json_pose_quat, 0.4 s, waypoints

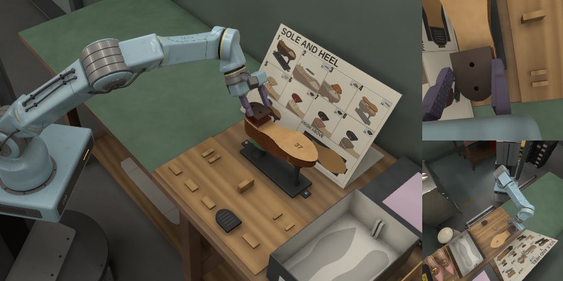R 694 151 170, 47 -41 -79, -65 -76 0, 50. Base. Camera 752 -812 1073, -12 67 -73, 98 17 0
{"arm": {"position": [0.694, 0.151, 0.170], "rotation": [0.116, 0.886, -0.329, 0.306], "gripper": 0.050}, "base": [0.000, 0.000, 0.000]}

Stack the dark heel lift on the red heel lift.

{"arm": {"position": [0.694, 0.151, 0.160], "gripper": 0.046}}
